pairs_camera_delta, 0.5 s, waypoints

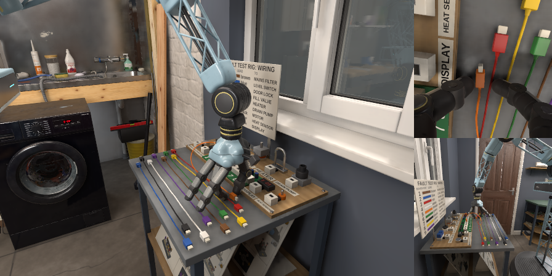R 70 159 755, 2 93 36, -83 21 -51, 24, tips 0 -24 176, 30 125 157, 0 22 178, -30 124 157. Base. Camera 447, -2 -93 -36

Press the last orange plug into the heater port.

position x=+0 y=+4 z=+1 rotation rx=+0.0 ry=+0.2 rz=+0.0 grip=-7 thumb thumb_x=+0 thumb_y=+4 thumb_z=+0 index index_x=+0 index_y=+0 index_z=+0 middle middle_x=+0 middle_y=-4 middle_z=+0 ring ring_x=+0 ring_y=+0 ring_z=+0 | base forward=+0 left=+0 turn_left=+0.0
